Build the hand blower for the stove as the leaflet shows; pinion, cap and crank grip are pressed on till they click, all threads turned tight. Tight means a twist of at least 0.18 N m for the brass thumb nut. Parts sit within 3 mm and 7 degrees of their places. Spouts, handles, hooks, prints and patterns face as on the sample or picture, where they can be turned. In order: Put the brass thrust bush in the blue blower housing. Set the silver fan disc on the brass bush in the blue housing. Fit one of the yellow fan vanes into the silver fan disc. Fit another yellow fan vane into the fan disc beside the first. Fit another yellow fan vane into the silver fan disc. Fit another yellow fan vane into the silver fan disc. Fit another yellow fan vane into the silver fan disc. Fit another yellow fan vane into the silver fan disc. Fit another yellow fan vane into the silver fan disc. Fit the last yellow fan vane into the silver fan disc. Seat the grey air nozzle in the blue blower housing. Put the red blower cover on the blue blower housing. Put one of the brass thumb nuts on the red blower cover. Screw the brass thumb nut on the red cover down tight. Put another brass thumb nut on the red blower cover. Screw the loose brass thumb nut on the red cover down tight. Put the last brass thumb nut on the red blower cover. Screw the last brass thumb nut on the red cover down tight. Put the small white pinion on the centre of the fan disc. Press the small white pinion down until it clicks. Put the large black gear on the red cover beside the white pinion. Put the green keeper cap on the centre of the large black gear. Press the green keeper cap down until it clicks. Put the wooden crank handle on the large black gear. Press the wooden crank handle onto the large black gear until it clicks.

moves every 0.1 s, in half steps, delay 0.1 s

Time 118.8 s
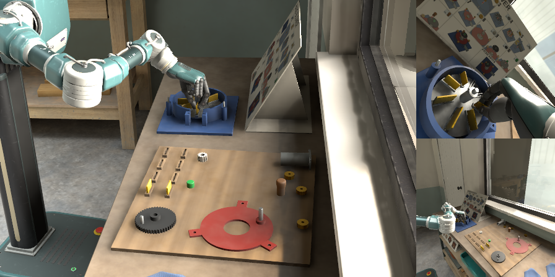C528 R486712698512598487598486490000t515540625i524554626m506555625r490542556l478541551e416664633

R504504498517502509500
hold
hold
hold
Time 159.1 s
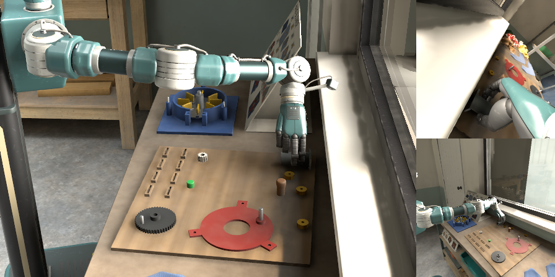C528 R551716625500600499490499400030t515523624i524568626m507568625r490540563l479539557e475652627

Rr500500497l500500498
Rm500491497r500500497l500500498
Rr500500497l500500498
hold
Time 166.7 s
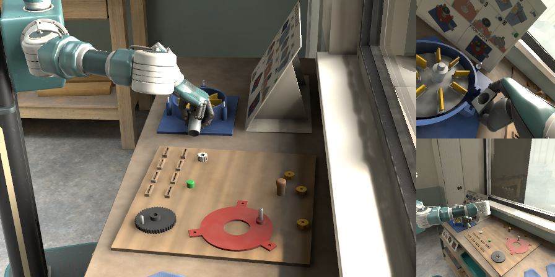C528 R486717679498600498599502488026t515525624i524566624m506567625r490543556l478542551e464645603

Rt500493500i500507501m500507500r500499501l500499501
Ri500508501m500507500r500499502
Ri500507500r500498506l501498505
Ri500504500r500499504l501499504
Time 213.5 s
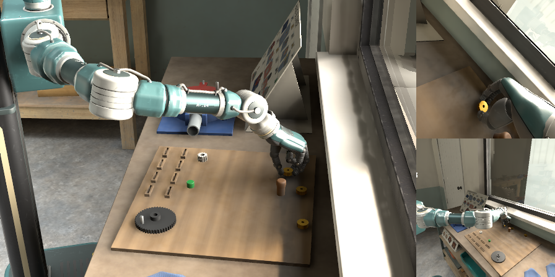C528 R544716610501600499598499518017t515529624i524561625m506561625r491541557l479541552e443647581

R467464566500464500500e496490498
R462464582500456500500t501515496i499492497m500493497r500502499e500490500
R458466589500452500500e502490502
R455468595500452500500
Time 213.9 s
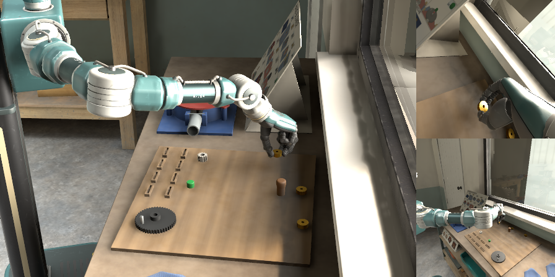C528 R537709624501600499590499543017t515529624i524561625m506561625r490543556l478542551e442645580

R455470595500452502500
R455472595500450502500
R457474595502450500500
R455476595502450500500
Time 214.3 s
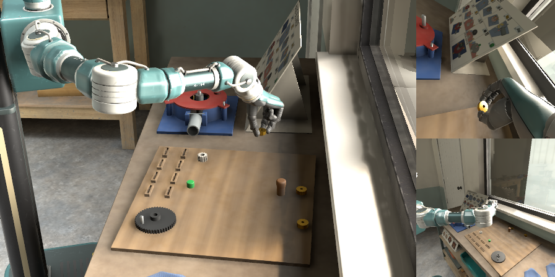C528 R529704644501600499570500572017t515529624i524561625m506561625r490543556l478542551e444644581

R453480597502450500500e530492526
R455486597502448500500
R455490597502448500500
R455496597500448502500
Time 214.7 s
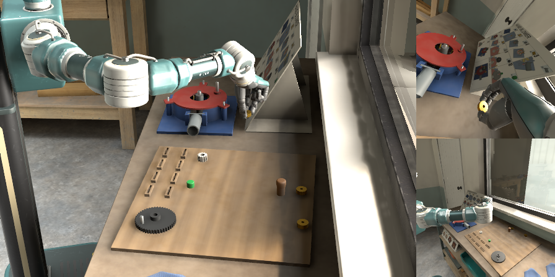C528 R520700663501600500540499592017t515529624i524561625m506561625r490543556l478542551e450643586

R455496597500450500500
R455498593502452500500e545506551
R458502587502454500500e541506551
R465504574502462500500e537504551
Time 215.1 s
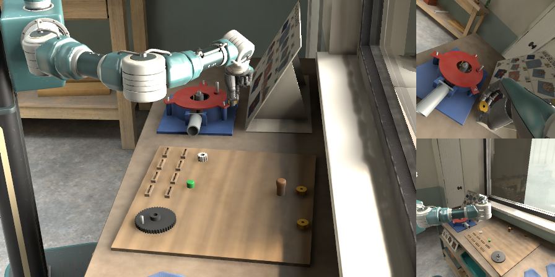C528 R512700683500600501505499600017t515529624i524561625m506561625r490543556l478542551e459644596

R472506558500470500500
R482504535500482500500
R489504519500490500500
hold
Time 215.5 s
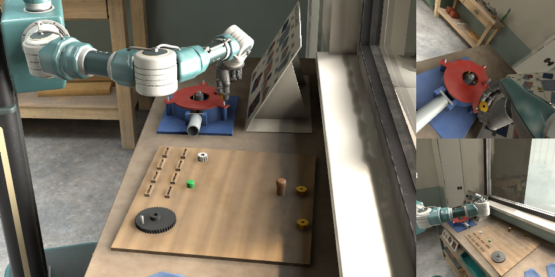C528 R507701693500600501486499599017t515529624i524561625m506561625r490543556l478542551e465645604

hold
Rt502516496i498492498
R498500502
hold
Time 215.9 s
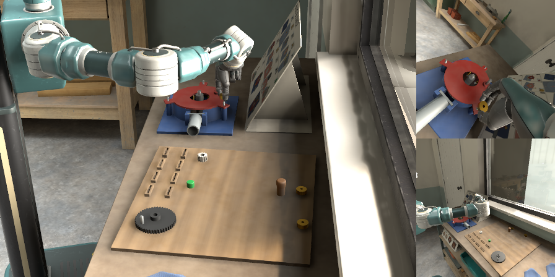C528 R507702693500600501485499599017t515529624i524562625m506561625r490543556l478542551e465645605

hold
hold
R498500502
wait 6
R498500500500500502500
R498500502498500504500
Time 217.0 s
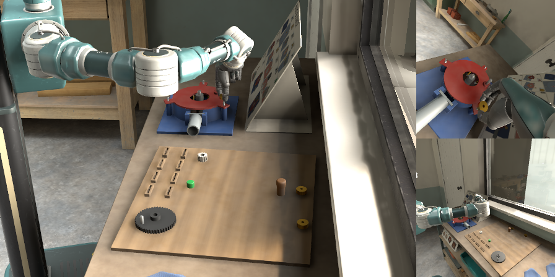C528 R507702693500600501486499599017t515529624i524562626m506561625r490543556l478542551e465646605

R498502502
R496506502
R496508502
R496508502
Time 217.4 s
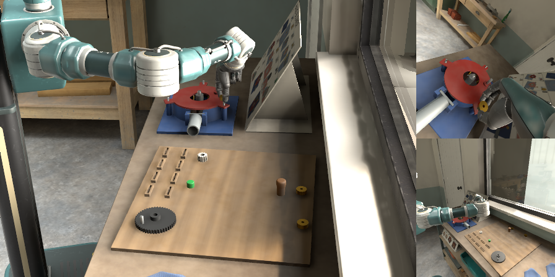C528 R507703693498600500486500599017t515529624i524562626m506561625r490543556l478542551e466646605

R498506502
R498506502
R498504502
hold
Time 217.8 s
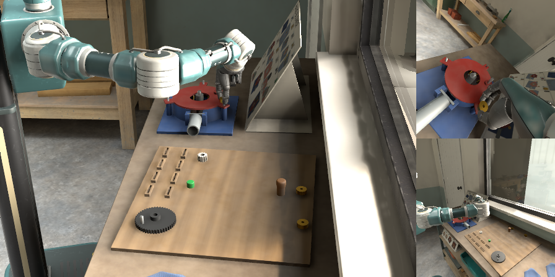C528 R507705693498600500486500599017t515529624i524562626m506561625r490543556l478542551e466647606

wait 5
R498500500
R498502500
R498504502
R498504502500504498500i498490497
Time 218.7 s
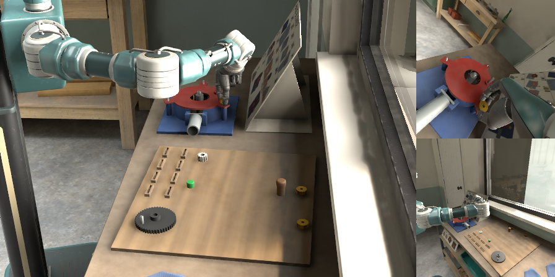C528 R507705693498600500486500599017t515530624i524562626m506561625r490543556l478542551e466647606

R496502502498526496500
R496500502498552496500
R496500502498568496500e482454477
R498500502498570498500
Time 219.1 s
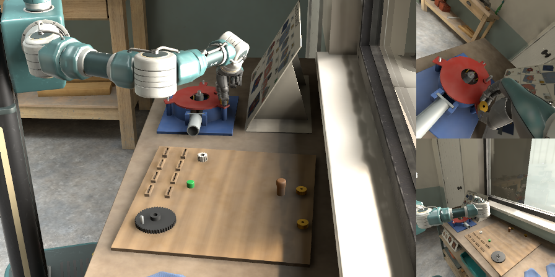C528 R507706694500600500503500600017t515529624i524561626m506561625r490543556l478542551e464645603

R498500502500570500500
R498500502500570502500
R498500502500570502500e498496498
R498500502498572500500e506534500
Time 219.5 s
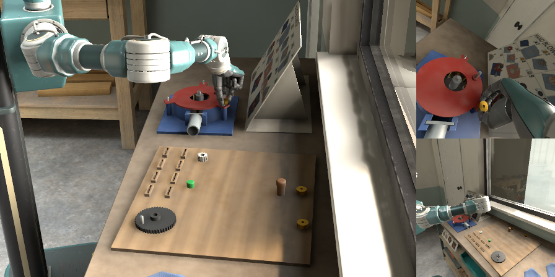C528 R507706693500600499550500587017t514529624i524561626m506561625r490543556l478542551e461636601

R498500500500582500500
R498500502500592500500
R498500502498598500500
R498500502498602500500
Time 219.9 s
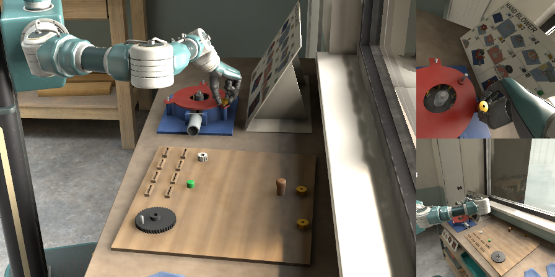C528 R507706694500600500588500547017t514529624i524561626m506561625r490543556l478542551e464640603

R498500502498602502500e539498577
R498500502498600502500e536492585
R498500502498600502500e532490588
R498500502498602502500
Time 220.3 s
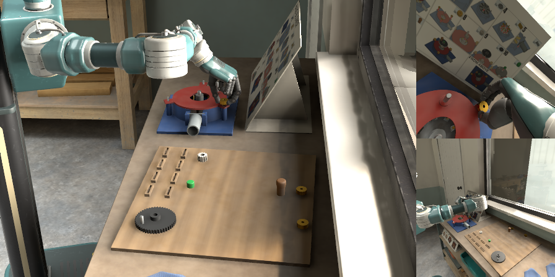C528 R507705694500600500598500479017t514529624i524561626m506561625r490543556l478542551e471640618

R498500502498602502500e522500586
R498500502498600502500e514470589
R496500502498600502500t505516495m500493498e504442588
R496500502498596502500t503511497i499494498m500496499e498448582
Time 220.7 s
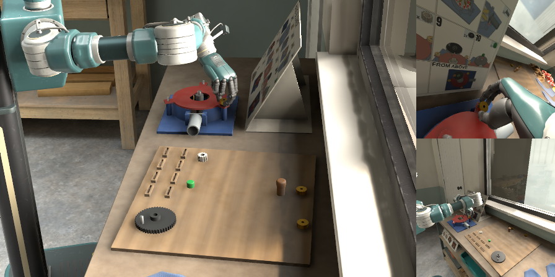C528 R507705693500600500561500421017t513529624i524561626m506561625r490543556l478542551e476637635

R498500502500578502500t501502500i500499500m500499500e496462562
R498500502500556502500t499499500i500501500m500501500
R498500502500530502500t500499500i500501500m500501500
Rt500498500i500502500m500502500
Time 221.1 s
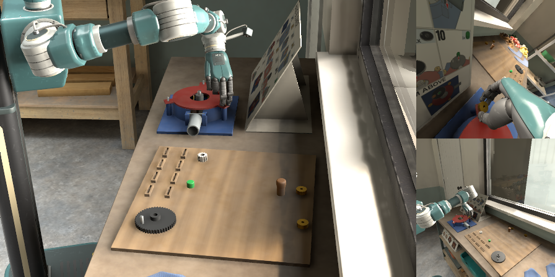C528 R507705693500600500511500401019t513528625i524562626m506562626r490543556l478542551e475629648

Rt501498500i500503500m500502500
Rt501494500i499508500m500508500r500499502l500499501
Rt501495500i500507500r500496503l500500503
Rt501498500r500499505l500499503
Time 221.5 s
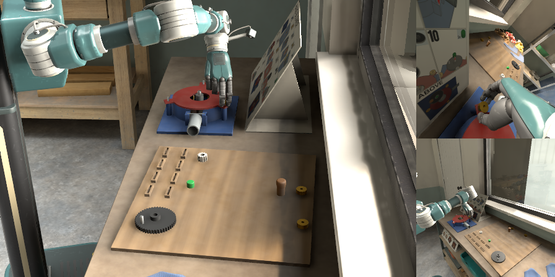C528 R507705693499600500506500400026t513525625i524566626m506566626r490543556l478542551e475630648

Rr500499503l501498506
Rt501501500r500501505
Rm501500500l500500503
Rr500501503l500500502
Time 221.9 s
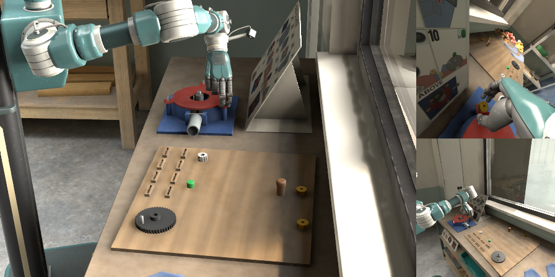C528 R507705693499600500506500400034t514523625i524571626m506571626r490541561l479540557e475630648

Rr500500502
R498498502500498500500
R498498502500472498500
R498498504498440496500r500499501e493474481
